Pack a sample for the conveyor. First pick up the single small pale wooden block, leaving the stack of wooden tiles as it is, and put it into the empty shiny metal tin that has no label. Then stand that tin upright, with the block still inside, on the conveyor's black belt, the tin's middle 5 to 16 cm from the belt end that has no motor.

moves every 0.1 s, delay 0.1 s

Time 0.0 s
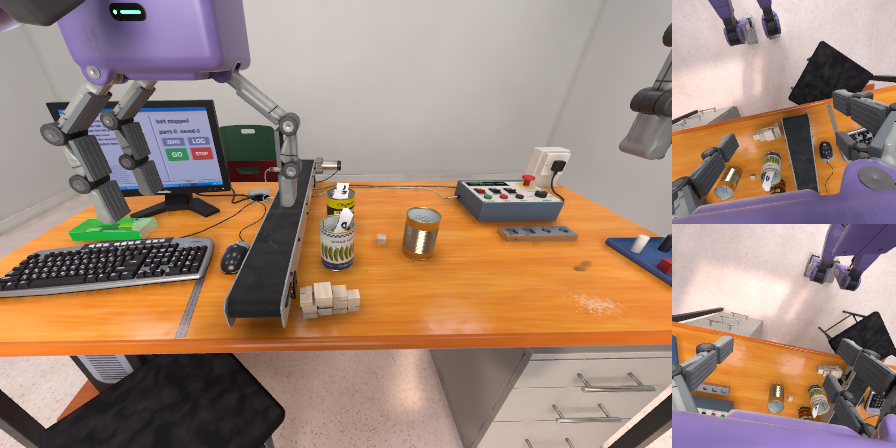C531 R570516290500600500400500497128e624492236 L472530306500600500400500497128e400508287

hold
R501500501
R504500503501501501500
R508501507502503503500
R514503513502504505500e509513501
R519505518503505506500e511517502
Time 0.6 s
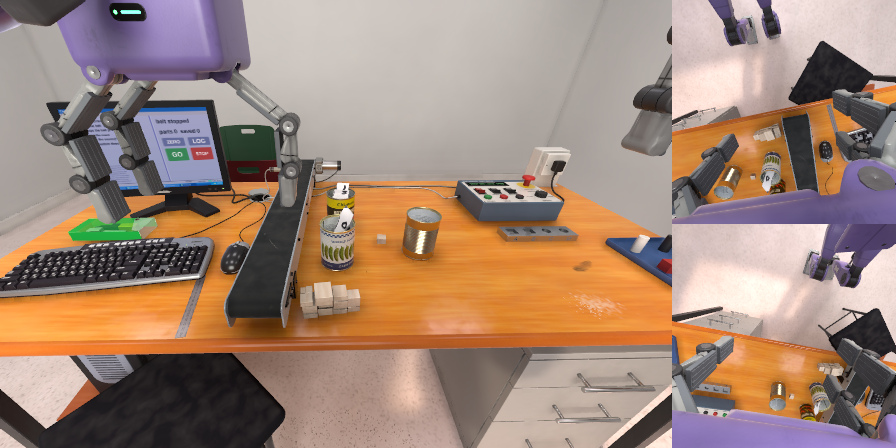C531 R573516292497600502400497500128e626496237 L472530306500600500400500497128e400508287

R522508522504507507500e513524505
R525512527504508508500e514529509
R527516533504508508500e513533514
R525521538503508508500
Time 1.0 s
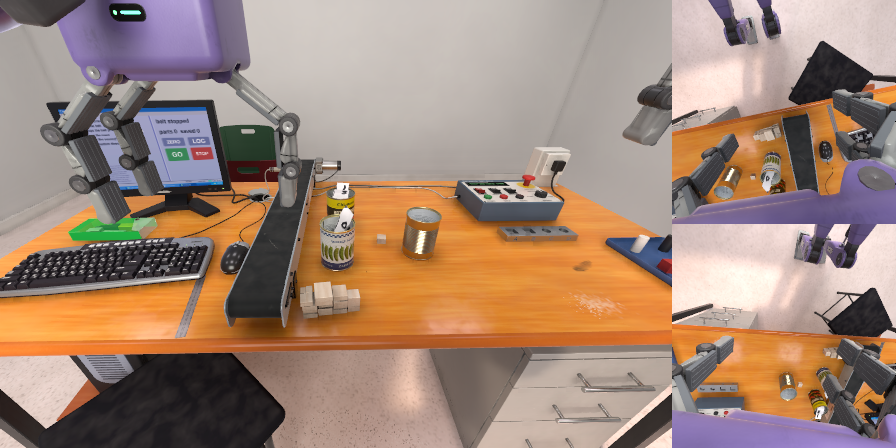C531 R582520301487599507401486509128e631505239 L472530306500600500400500497128e400508287

R522527542502507508500e509540523
R517532546502507507500e505543532
R507536550501506506500e499542537
R498539553499504504500e491536543
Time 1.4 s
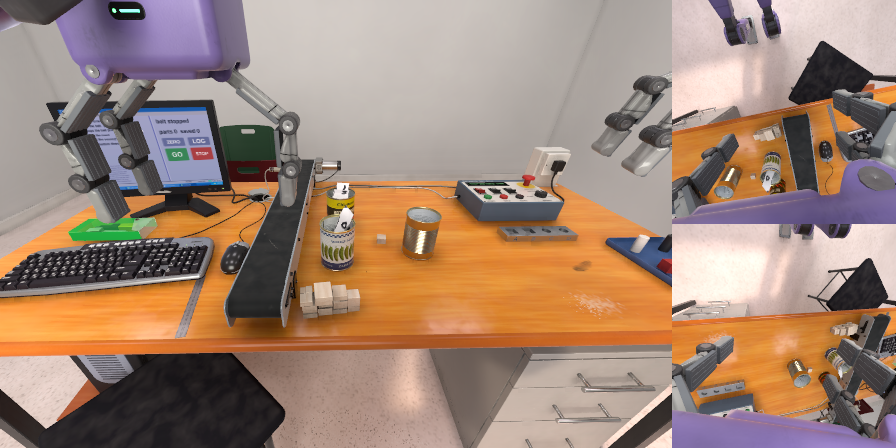C531 R591531320475596512406473519128e634522250 L472530306500600500400500497128e400508287

R488539555499502502500e485531546
R477538555499501500500e479527546
R468536553500500497500e473520548
R461530550501498494500e468513547
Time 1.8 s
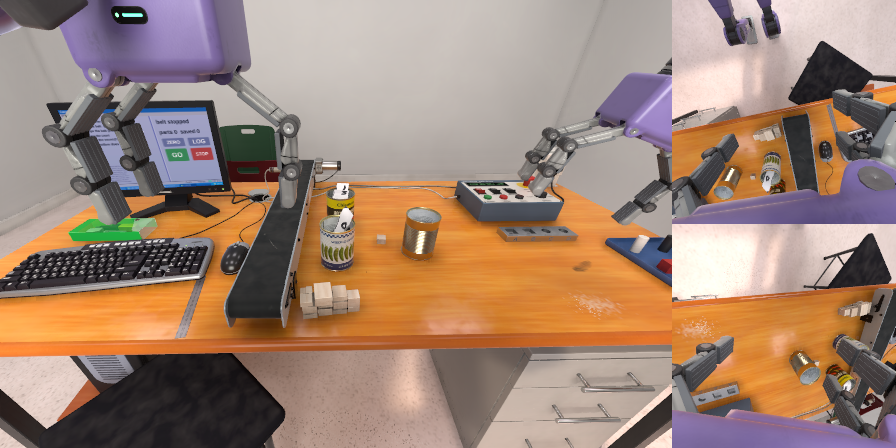C531 R586549344471595510408469524128e627537271 L472531306500600500400500497128e400508287

R455524546501497492500e464506545
R453517542502497490500e462500540
R453511537504496489500e460496537
R455506531505496489500e462491531
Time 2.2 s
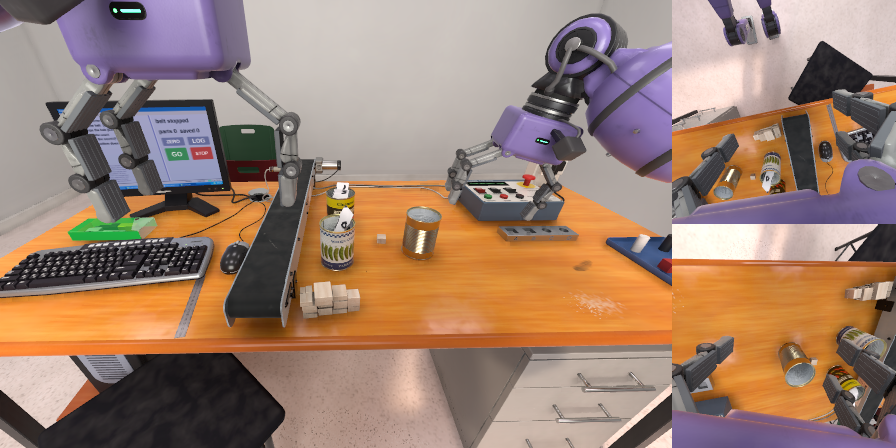C531 R567560364481598509404480520128e611540291 L472530306500600500400500497128e400508287

R460502526505497489500e465491524
R465498522506497490500e468490520
R470496517506497491500e473490515
R477496513505497492500e479490511
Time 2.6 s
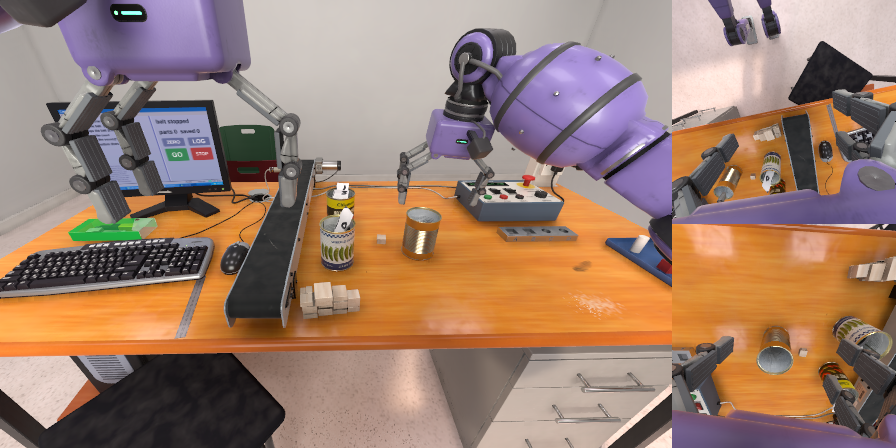C531 R549561376497599514401495513128e594536304 L472531306500600500400500497128e400508287

R483496509504498495500
R490497505502499497500
hold
R500500500501500500500
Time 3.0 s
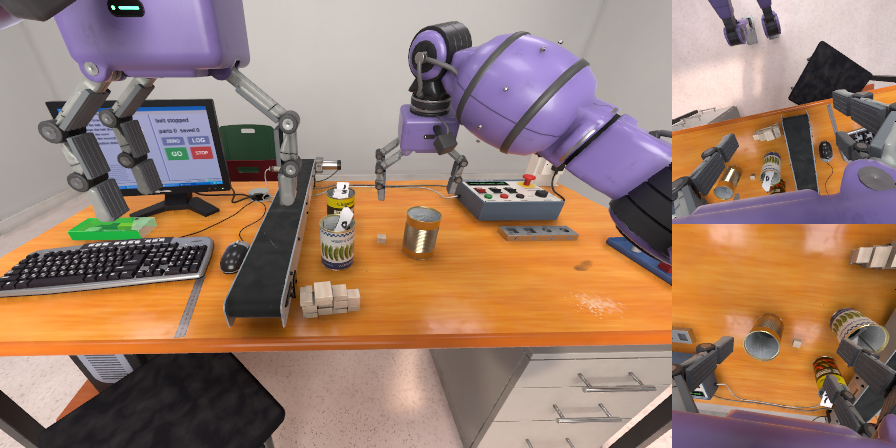C531 R541559380506598519401504510128e586532307 L472530306500600500400500497128e400508287

hold
hold
R494503511500500500460e491492503
R489506521500500500460e481490507
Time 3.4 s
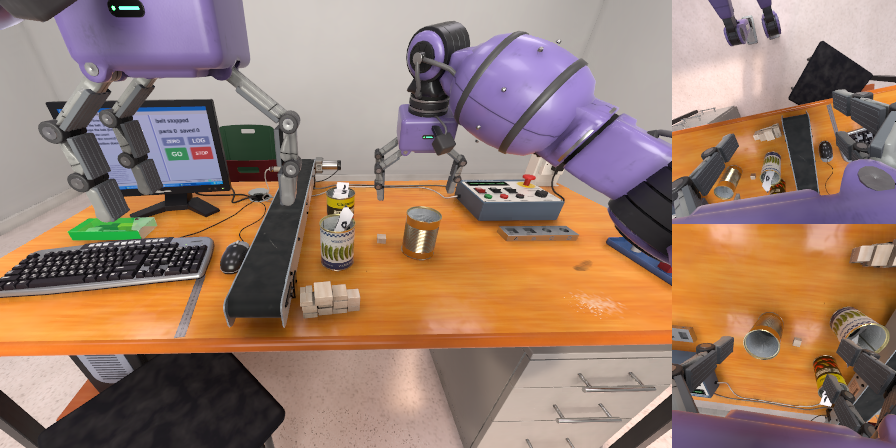C531 R541559380506598520401504510128e586532307 L472530306500600500400500497128e400508287

R486506526500500500460e473493510
R486508527500500500460
R486509527501500500460
R487510526501500500460
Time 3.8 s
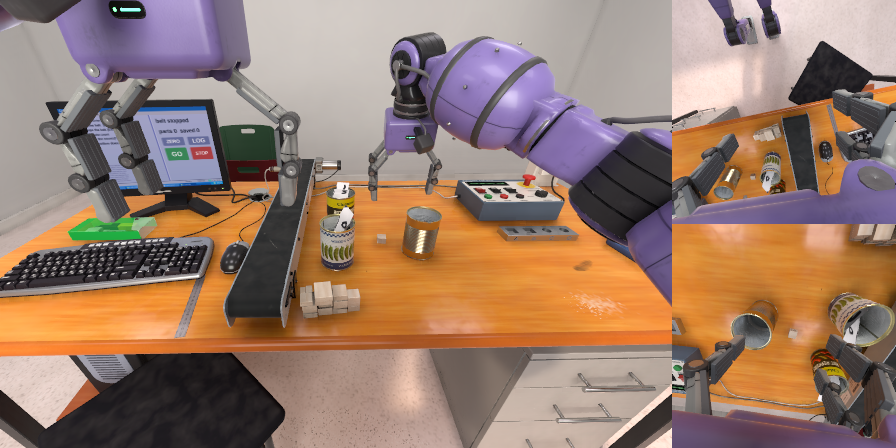C531 R535562390506598519401504510096e575529311 L472530306500600500400500497128e400508287

R488514525501500500460
R490519524501500500460
R492523521501499500460
R495525517
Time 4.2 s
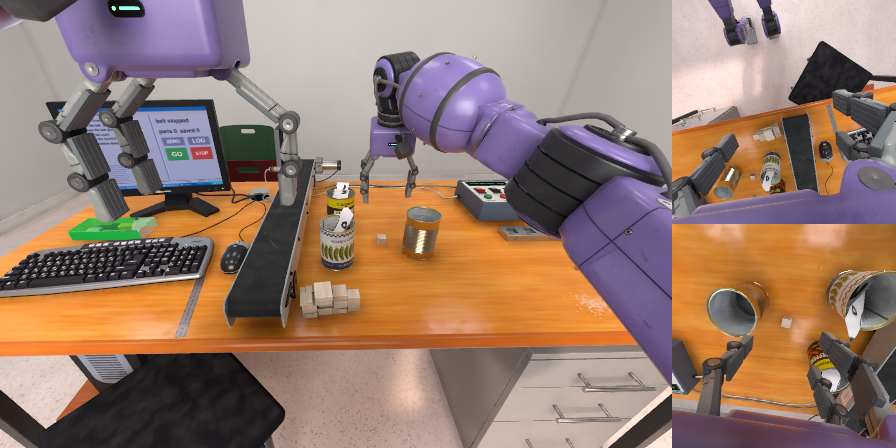C531 R530569401505598519401503511088e559529314 L472530306500600500400500497128e400508287

R498528512501500499468
R500530509
R502531506
R504530504
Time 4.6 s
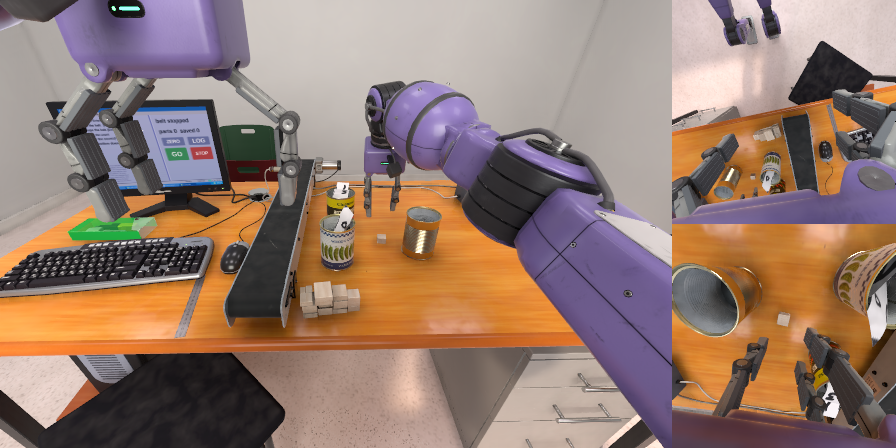C531 R529581407506598519401504510048e549533315 L472530306500600500400500497128e400508287

R505526502
R503520501
R501511500
R500503500
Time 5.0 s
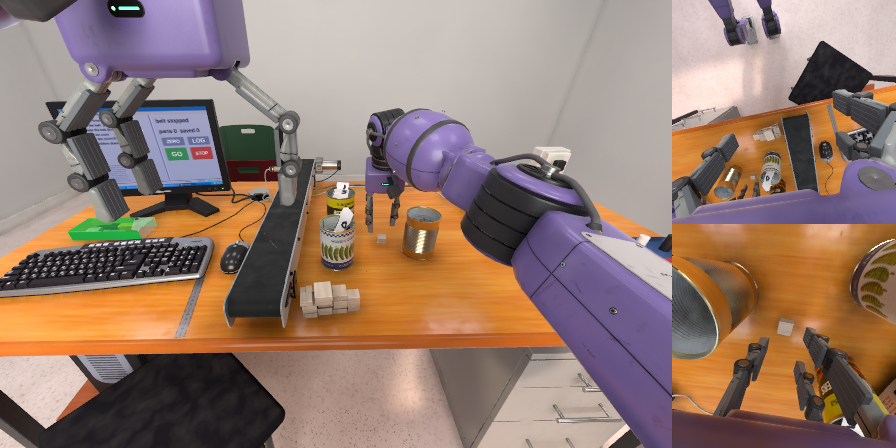C531 R530592408506598520401504510046e551539315 L472530306500600500400500497128e400508287

hold
hold
R502510500
R503519500
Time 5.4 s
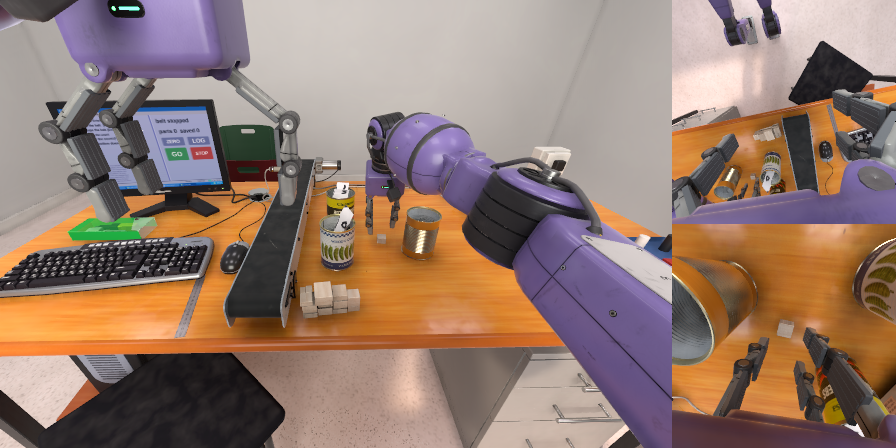C531 R531595408506598520401504510046e552540316 L472530306500600500400500497128e400508287

R502520501
R500514501
R500507499
hold
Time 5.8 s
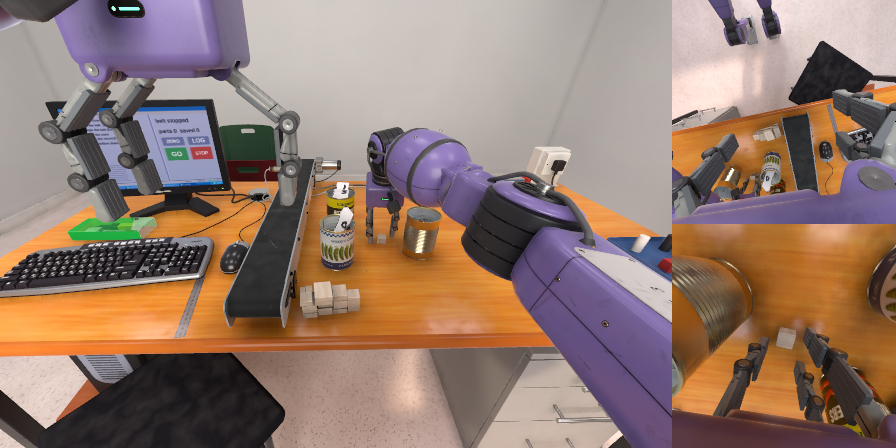C531 R531601408506598520401504510046e552543315 L472530306500600500400500497128e400508287

hold
R499500500500500500467
hold
hold
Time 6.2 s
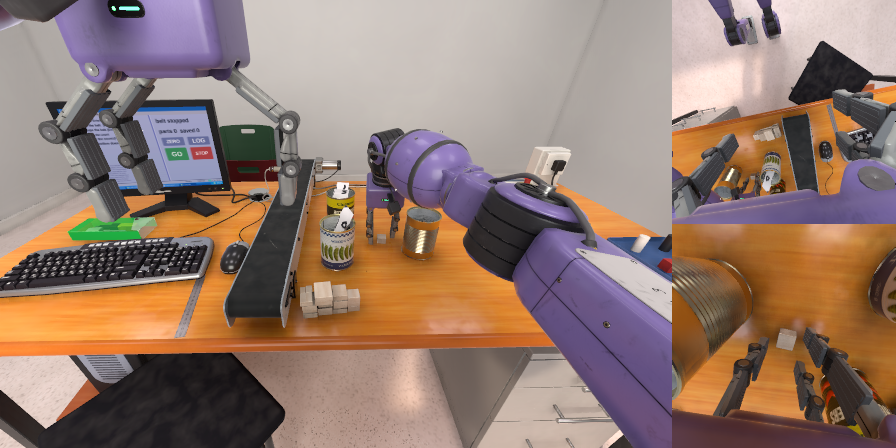C531 R531601408506598520401504510046e553544315 L472530306500600500400500497128e400508287

hold
hold
hold
hold
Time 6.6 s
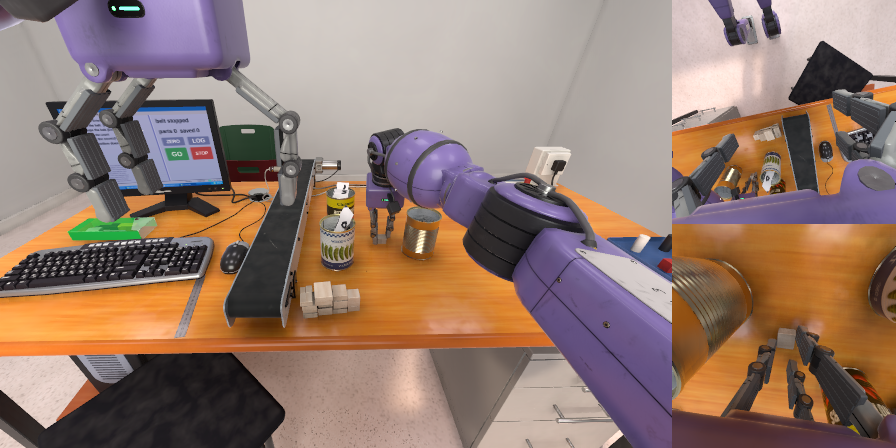C531 R531601408506598520401504510022e553544315 L472530306500600500400500497128e400508287

hold
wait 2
R500486501502502502500
R500471501503503503500
R501459500504504504500
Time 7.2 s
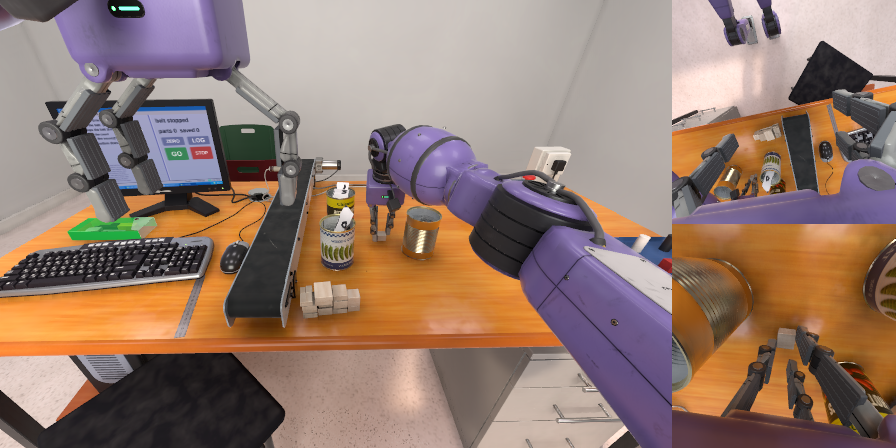C531 R531595408504597522401501513022e556541315 L472530306500600500400500497128e400508287

R500455499505505504500
R500452500505506504500
R501453500505506505500
R507458497506507506500
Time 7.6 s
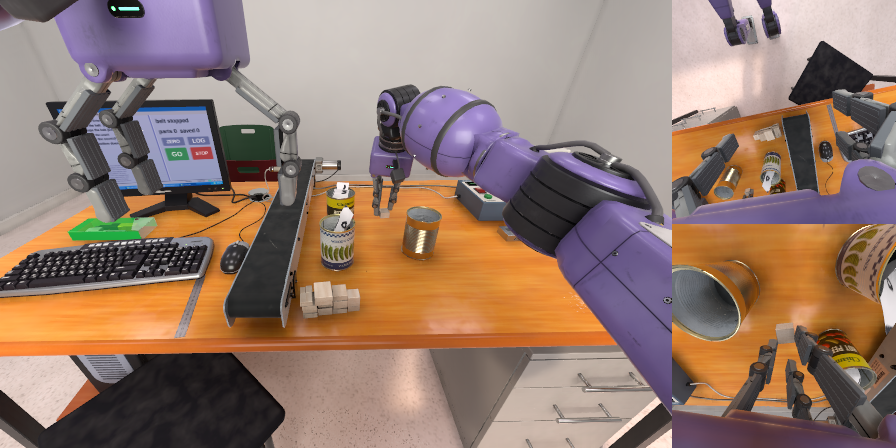C531 R531576408501596529402495520020e562535314 L472530306500600500400500497128e400508287

R516467492508509507500e540497490
R526481488509510508500e552509485
R531494485509510509500
R532500485509510509500
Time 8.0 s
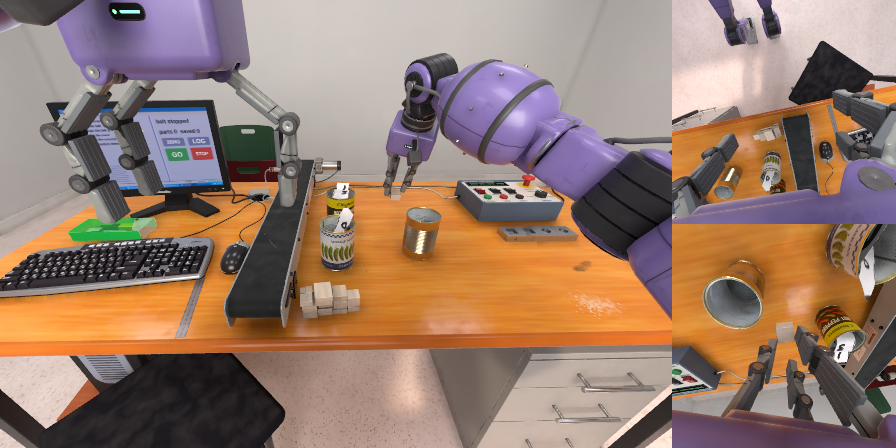C531 R539564404495591542407481532021e579533310 L472530306500600500400500497128e400508287

R530501485508510508500
R527503486507508507500
R522505489506507506500
R515510493504505504500
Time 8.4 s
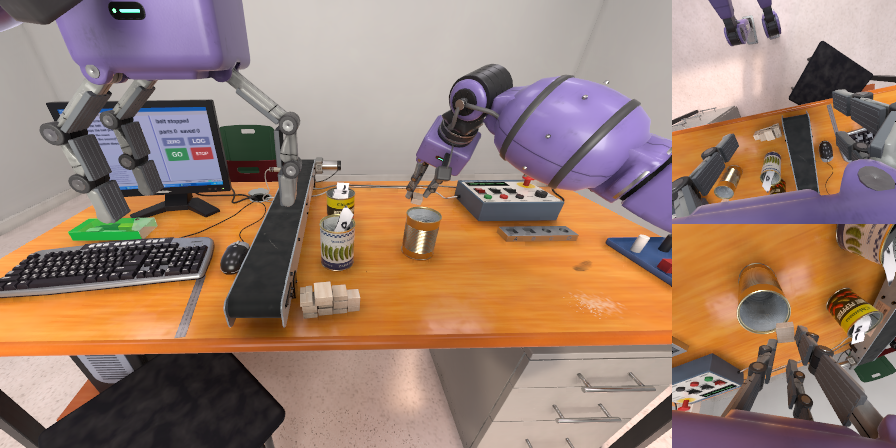C531 R552565398492584554416465541021e601538300 L472530306500600500400500497128e400508287

R509513496502502502500
R504509498
hold
R500500500
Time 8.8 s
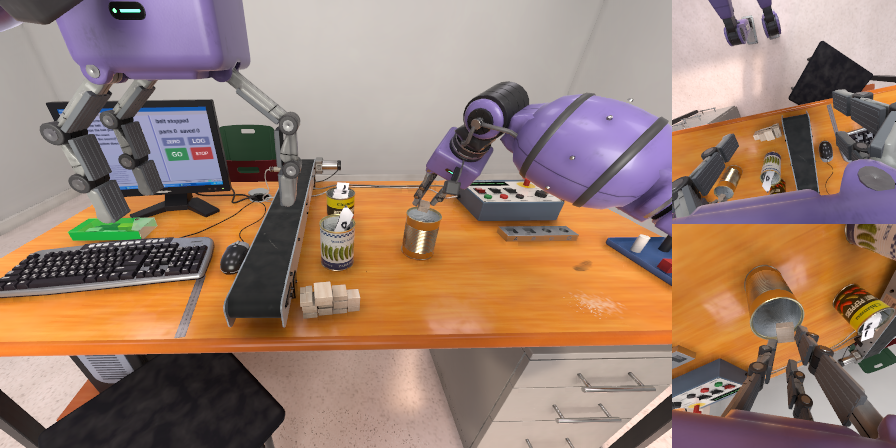C531 R555569396491582557418461542021e607541295 L472530306500600500400500497128e400508287

hold
R500501500500501500500
R500500500
R500501500
R500503500
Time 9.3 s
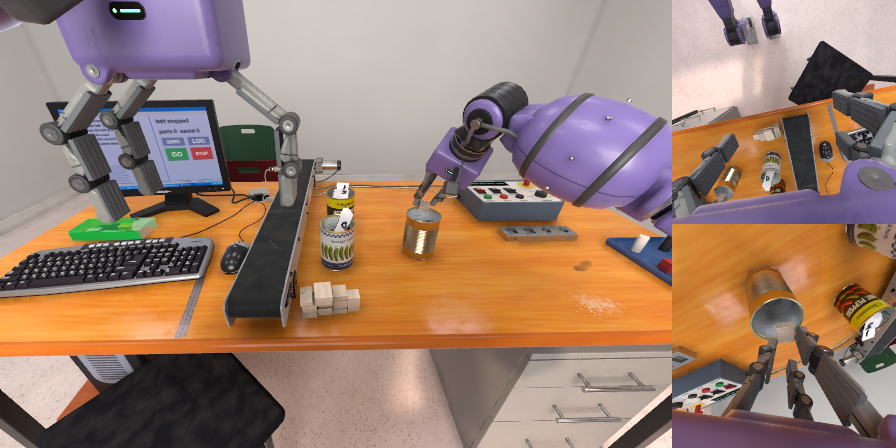C531 R555569396492582557418462543021e607541295 L472530306500600500400500497128e400508287

R500506500
R500506500
R500506500
R500506500
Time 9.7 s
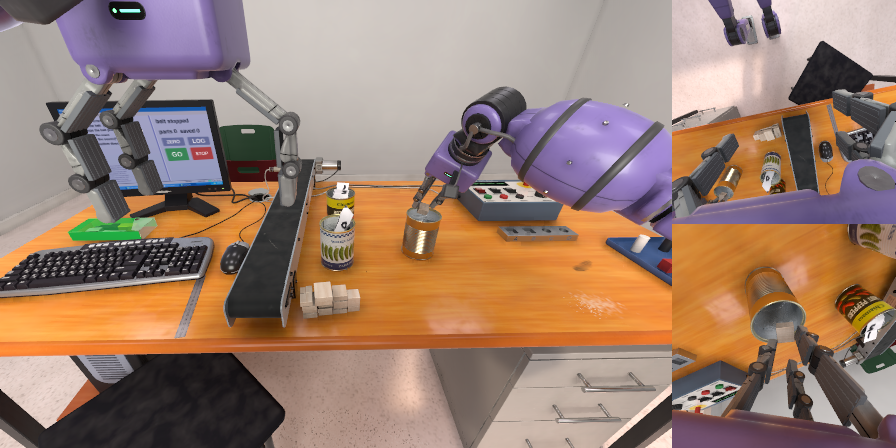C531 R555571397492582557418462543021e607542294 L472530306500600500400500497128e400508287

R500506500
R500505500
R500505500
R500505500
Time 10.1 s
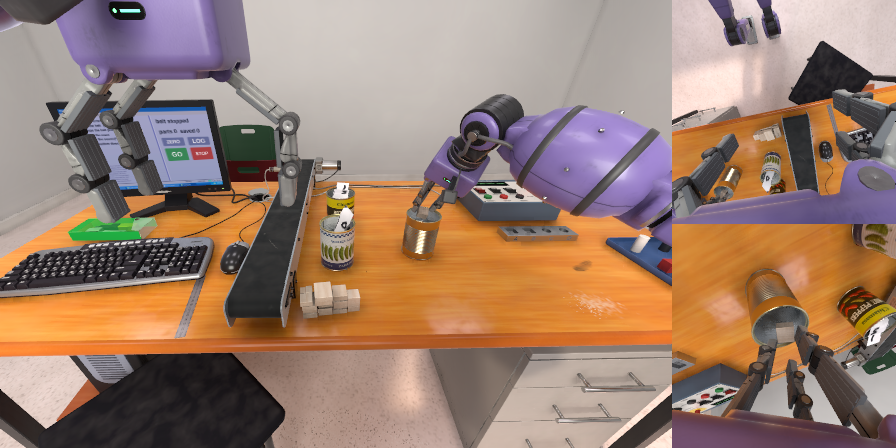C531 R555573397492582557418462543021e608543294 L472530306500600500400500497128e400508287

R500506500
R500506499
R500506499
R501505500
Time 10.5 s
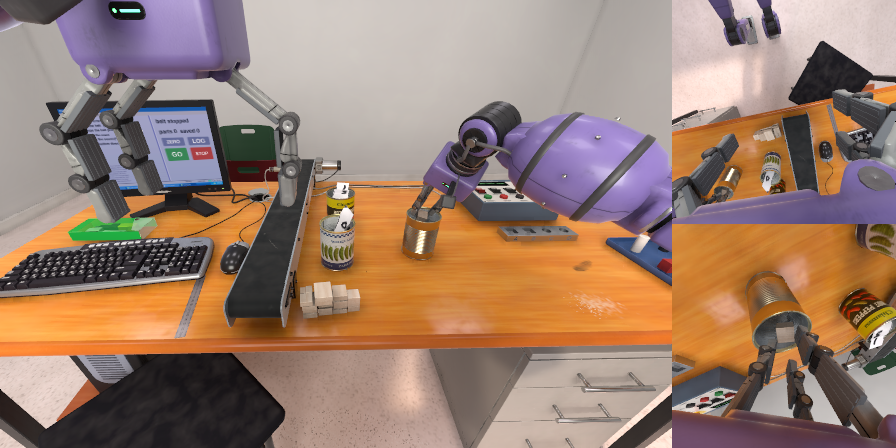C531 R555576396492582557418462543021e608544294 L472530306500600500400500497128e400508287

R500505501
R500505501
R500505500500500500510
R500503500500500500505
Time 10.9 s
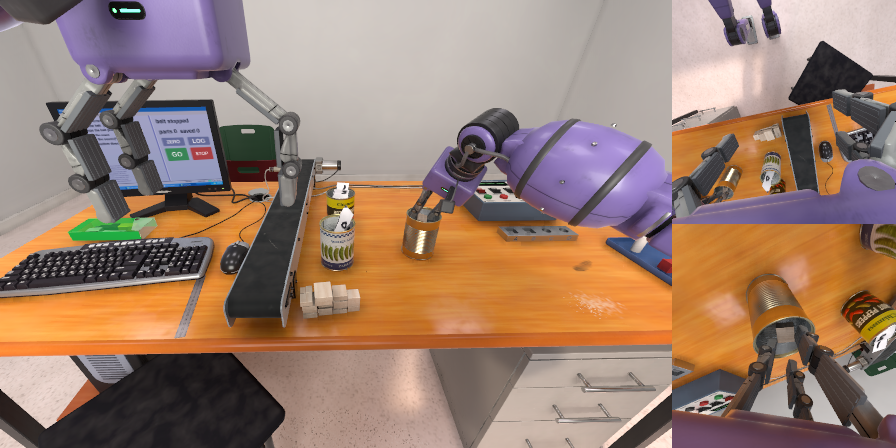C531 R555578397492582557418462543021e608545294 L472530306500600500400500497128e400508287

hold
hold
hold
hold
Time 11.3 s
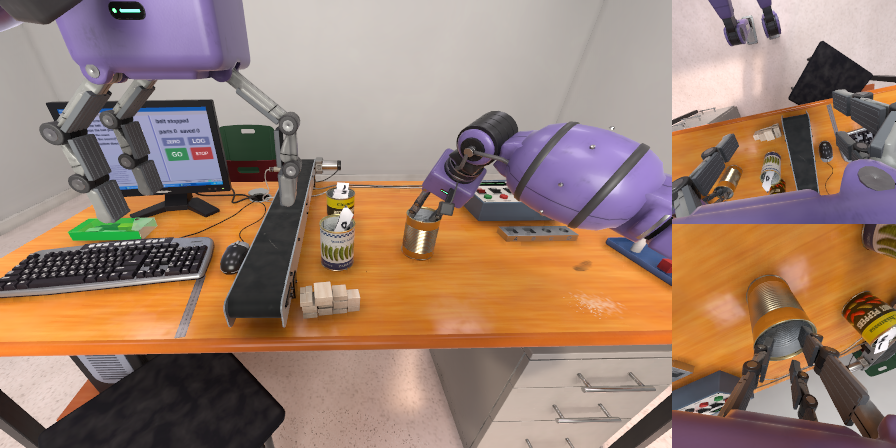C531 R555579397492582557418462543030e608545294 L472530306500600500400500497128e400508287

hold
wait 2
R500486500500500500540
R500473500500500499540
R500476500501499494540
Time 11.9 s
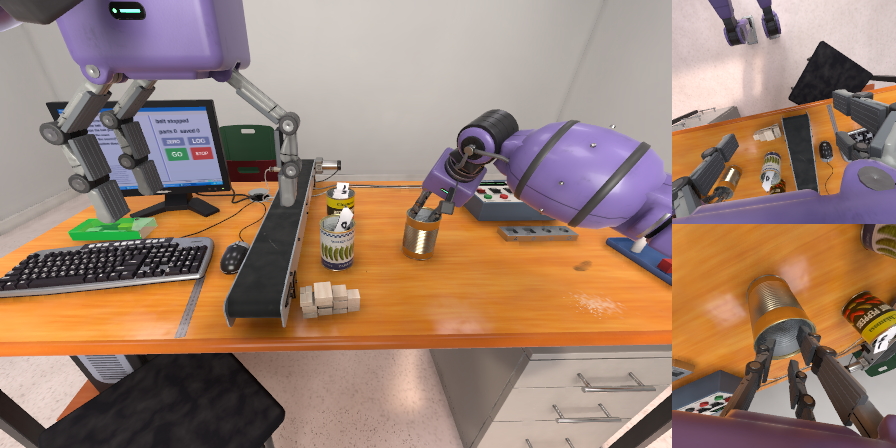C531 R555577396492582557418462543027e608544294 L472530306500600500400500497128e400508287

R498488500501497489540
R498495502501495487540
R499498502501495487540
R498499501501496487540
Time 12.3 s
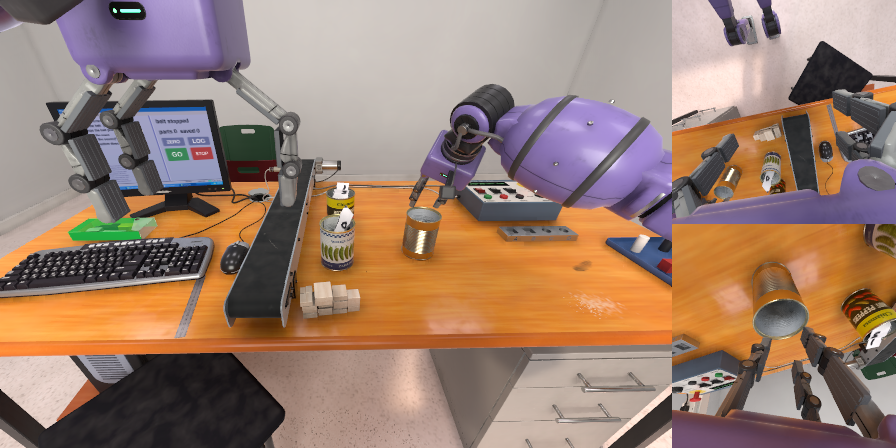C531 R555570397500582558412473539047e605540296 L472530306500600500400500497128e400508287

R498499501501496486540
R499500501501496487540
R499500501502496489540
R499500500501497491533
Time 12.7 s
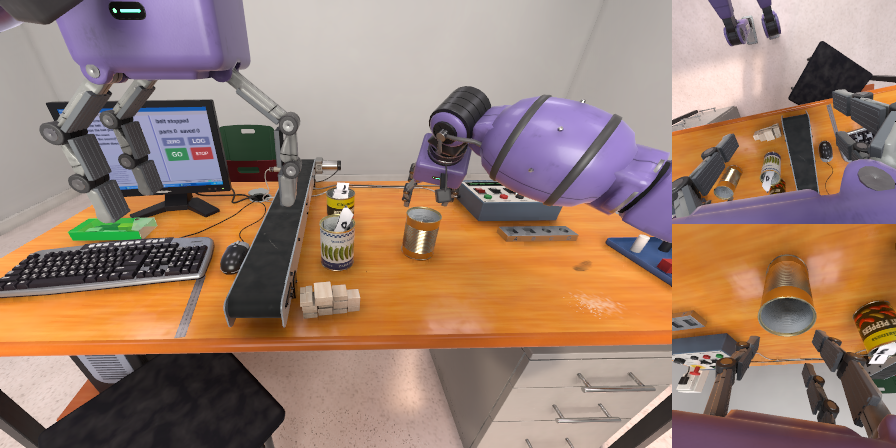C531 R555569397513579560406491533079e602539299 L472530306500600500400500497128e400508287

R499499500501498494500
R499500501500499497500
hold
R500500500500500500500
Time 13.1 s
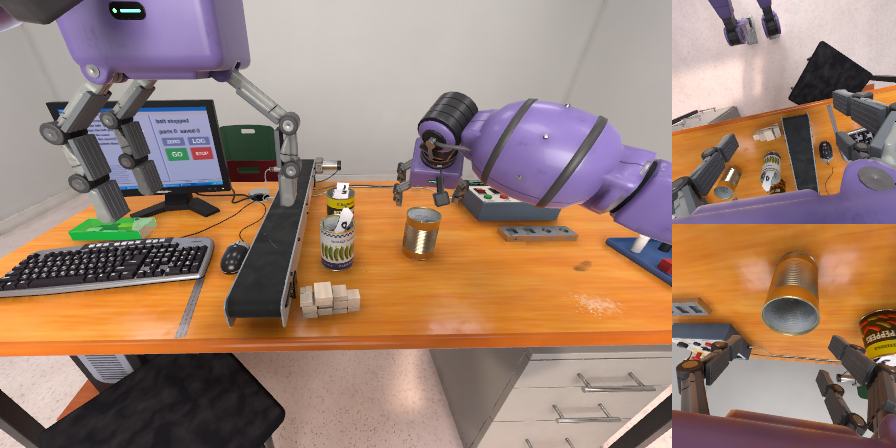C531 R554569398519577561404500529111e600538300 L472530306500600500400500497128e400508287

hold
R501502500
R500512500500499500500
R500523500
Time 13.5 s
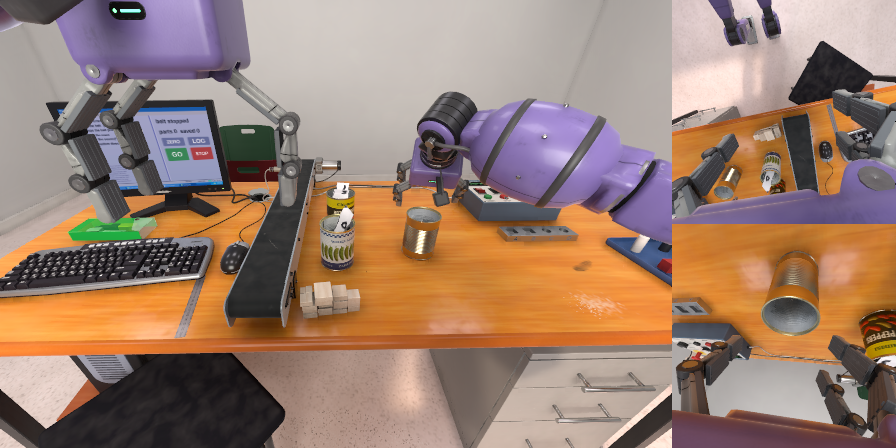C531 R554570398519577561404500529111e600538300 L472530306500600500400500497128e400508287

R500531500
R500534500
R500532500
R500527500501499500460
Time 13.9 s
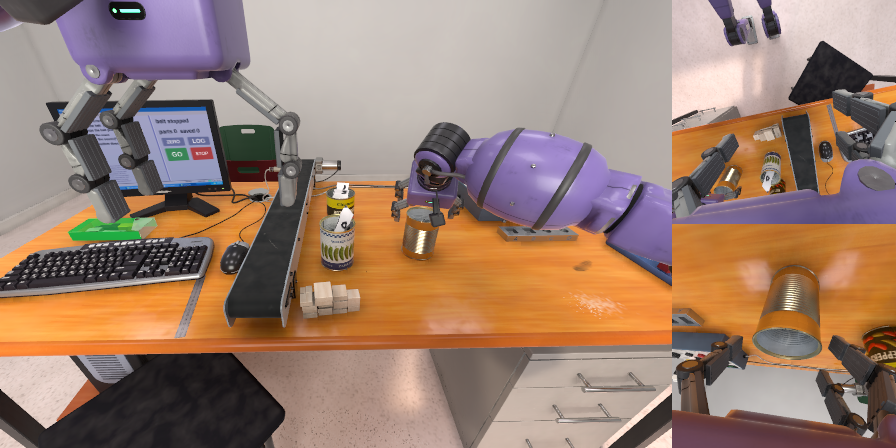C531 R554584398518577562404500528111e601545299 L472530306500600500400500497128e400508287

R500522500500499500460
R500516500500500500460
R500509500
hold
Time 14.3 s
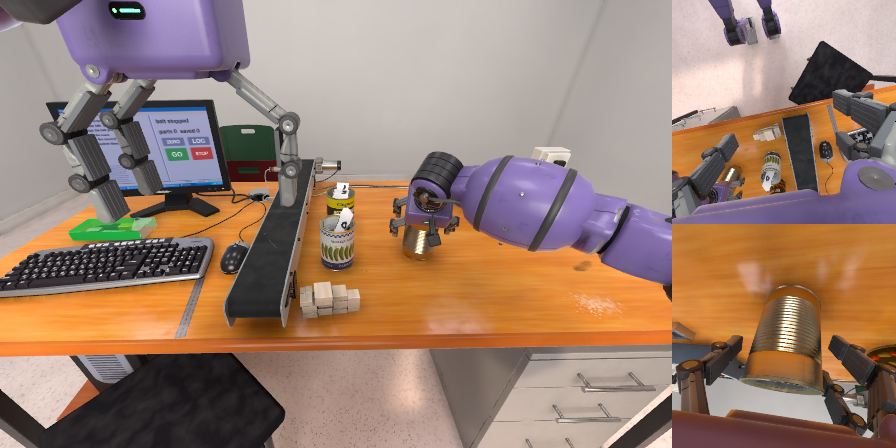C531 R554592398518576562404500528111e602548299 L472530306500600500400500497128e400508287

R500500500500500500460
R500500500500500500474
hold
hold
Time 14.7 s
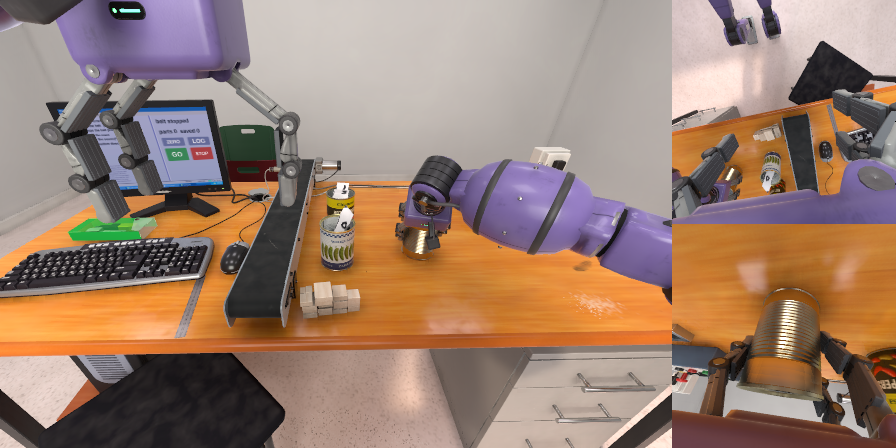C531 R554593398518576562404500528081e602548298 L472530306500600500400500497128e400508287

hold
hold
R500485500 L486501501e487496487
R499469499 L472503503e475491473
R496456498 L460503503e469491464
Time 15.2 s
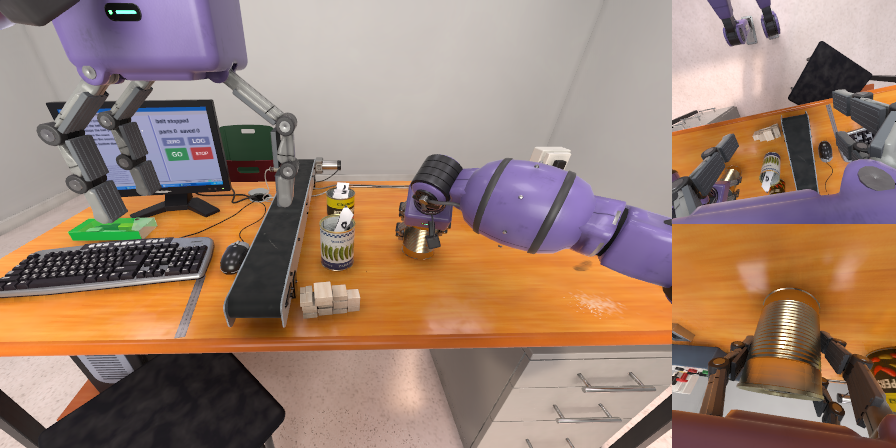C531 R554591398518576562404500528081e601547298 L470531306500600500400500497128e397507285

R493452497500499500500 L455503503e469497463
R488452495500498500500 L453504505e471506467
R481456491499497500500 L452505505e475509470
R472462488500496500500 L452505505
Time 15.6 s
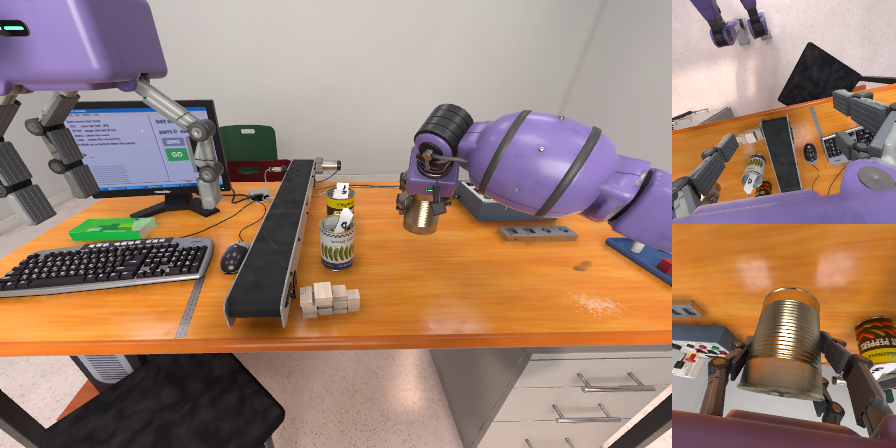C531 R551571396517576563403500526081e600539300 L451532308500600500400500497128e384507269

R465468485500495500500 L452504505
R460478482500493499500 L452504505
R456486481500493500500 L453504505
R454493480500493500500 L455504504
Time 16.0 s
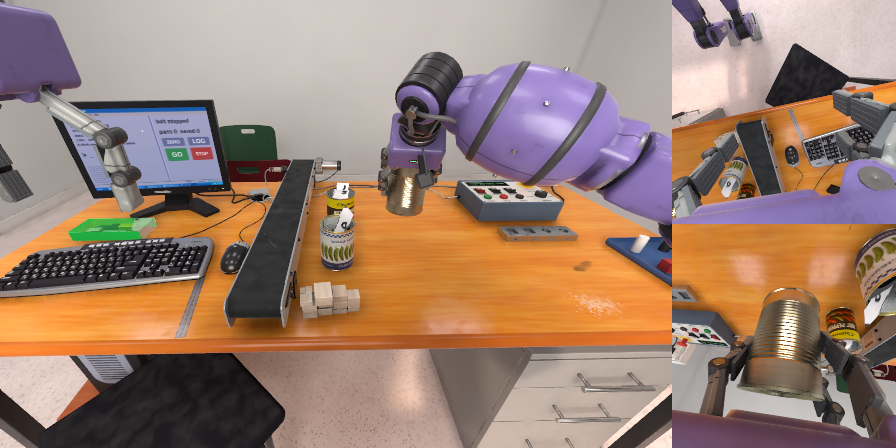C531 R536556389512576564402500518081e595533303 L429534310501600500400501497128e376511257

R454497480499492500500 L458504504
R454499479499492500500 L463503504e493501481
R453500479500492500500 L469503504e495500485
R454501479500493500500 L475502503e497500490
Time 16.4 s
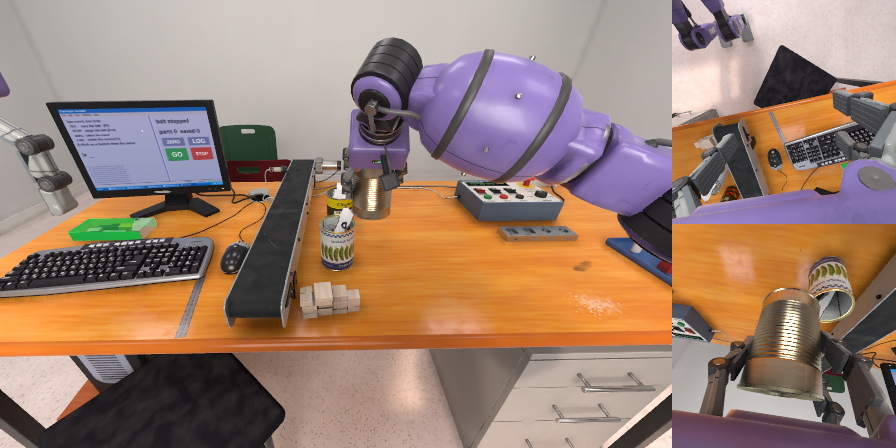C531 R513554379503576564400500505081e584532308 L408536311501600500400501497128e371513245

R454501480500493500500 L481502502
R454500480500492500500 L490500501
R454500479499492500500
R454499479499492501500
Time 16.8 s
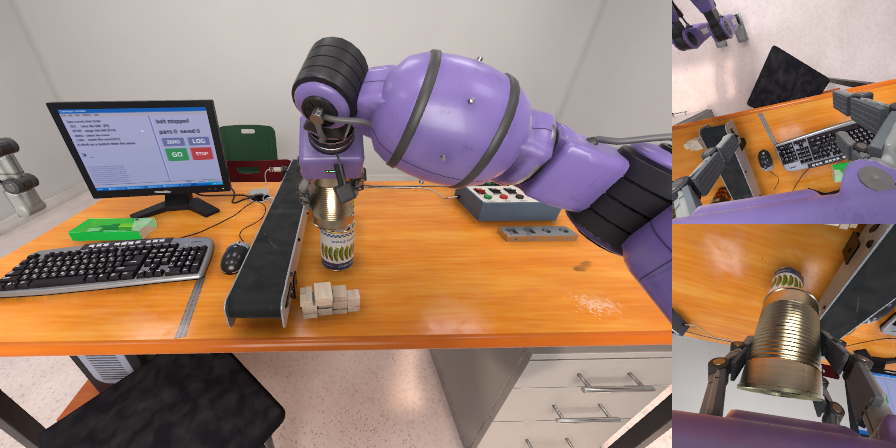C531 R495555370497576565400501495081e576532311 L402537312501600500400501497128e370514244

R454501479500492501500
R456506481500493500500
R460512483500493500500
R471519487500495501500
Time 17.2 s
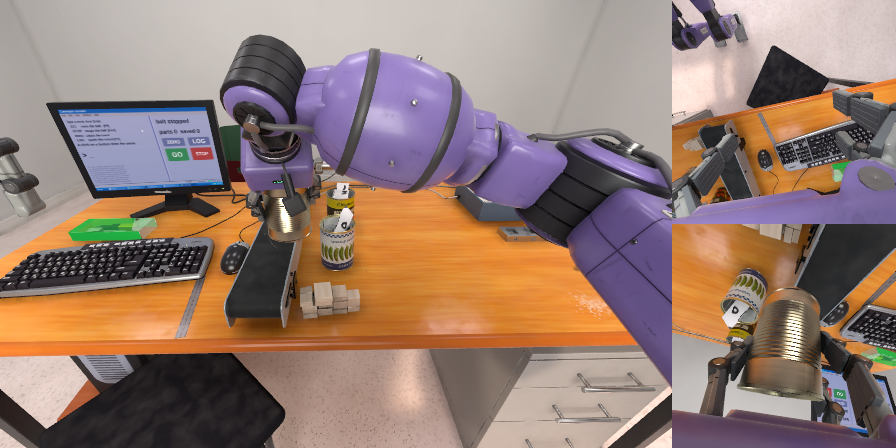C531 R475556361490577564401501483081e562531314 L402537312500600500400500497128e370514244

R482524491500497501500
R491523496500498500500
R496519498
R499511499
